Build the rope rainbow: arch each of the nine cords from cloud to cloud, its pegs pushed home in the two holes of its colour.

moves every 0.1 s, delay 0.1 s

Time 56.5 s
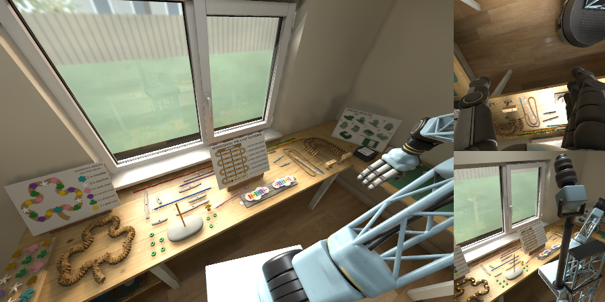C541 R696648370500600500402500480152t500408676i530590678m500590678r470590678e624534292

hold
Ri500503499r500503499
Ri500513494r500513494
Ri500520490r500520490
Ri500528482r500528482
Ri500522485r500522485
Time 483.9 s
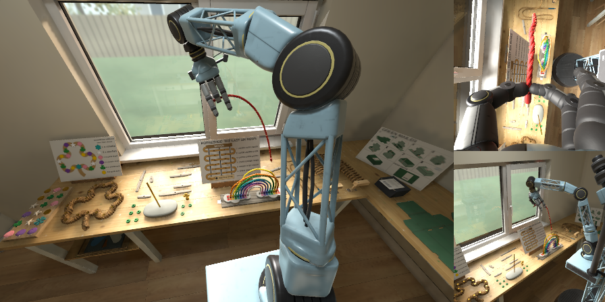C541 R496568417536593511520503402000t500487657i530595676m500510661r470594676e546521322

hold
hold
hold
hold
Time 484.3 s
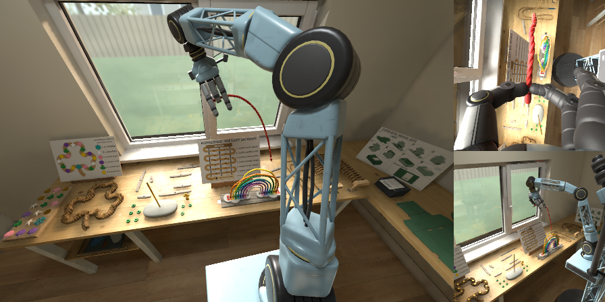C541 R496568417536593511520503402000t500487657i530595676m500510661r470594676e546521322

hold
R503504499500499499500
R507510498500498498500
R512518496501496497500e509495490
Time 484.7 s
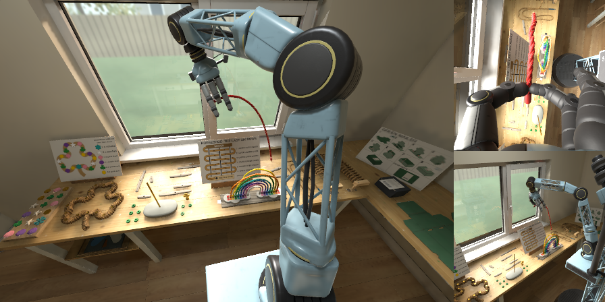C541 R497570416537592511521503402000t500487657i530595676m500510661r470594676e546521322

R516525495501495497500
R521531493501495496500
R522535492500494495500
R522537491500493495500
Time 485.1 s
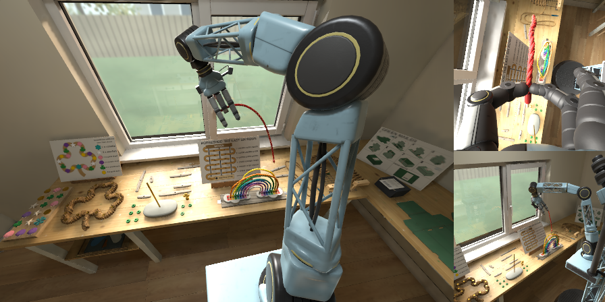C541 R505581414541590515528503404000t500487657i530595676m500510661r470594676e550518316

R523537491501493495500
R523537491502494495500
R521537490501494495500
R519538489501494495500
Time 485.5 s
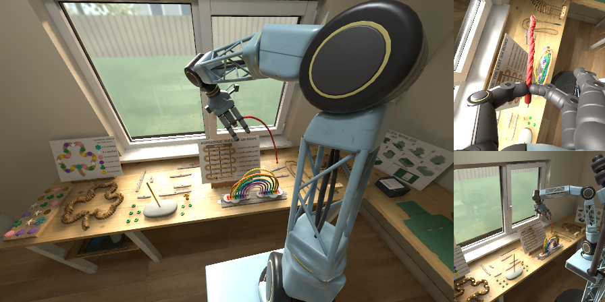C541 R515598411546586520537502407000t500487657i530595676m500510661r470594676e552515308

R518538488502494495500
R516539487502494495500
R514540487502494494500
R511541488503495494500
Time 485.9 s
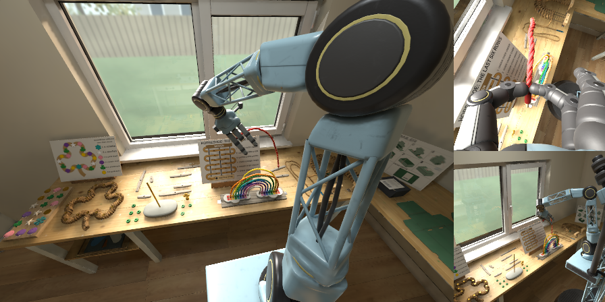C541 R522615406551582527546501411000t500487657i530595676m500510661r470594676e552513303

R507542487503496494500
R502543487504496493500e499506519
R499543488504497492500
R495543489504498492500
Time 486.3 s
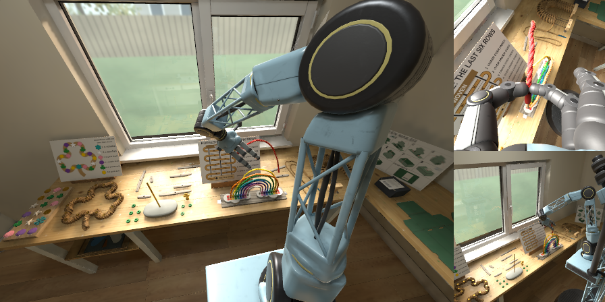C541 R525633401557575534551500414000t500487657i530595676m500510661r470594676e551514307

R492543489505499492500
R490543489506500491500
R488543489506500490500
R487542491506500489500
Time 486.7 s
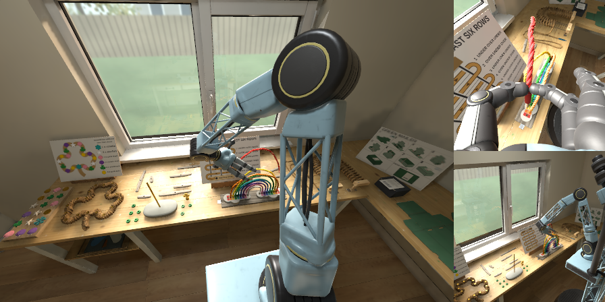C541 R522651396565565540552500415000t500487657i530595676m500510661r470594676e546521323

R487540492506501489500e467538552
R487539492507502489500e463542550
R487539492507502488500e458546545
R487538493507501487500e455549540
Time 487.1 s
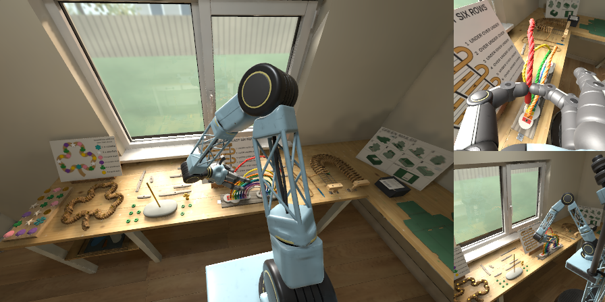C541 R516670393576547545551500414000t500487657i530595676m500510661r470594676e527542349

R489536494507501487500
R490535494507501487500
R491536494507501487500
R492538495507501487500
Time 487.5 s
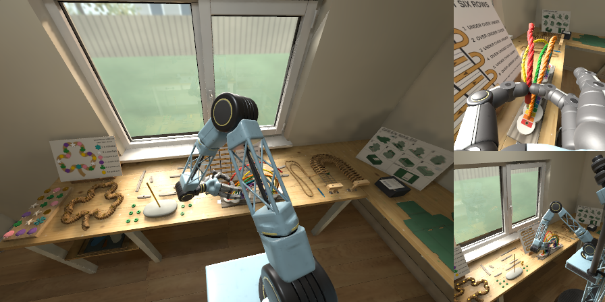C541 R512683390583530547549500413000t500487657i530595676m500510661r470594676e513558360

R495537496507501488500e453553511
R497535497506500489500e448546498
R498529497505500491500e450535489
R498522498504500493500e458527486
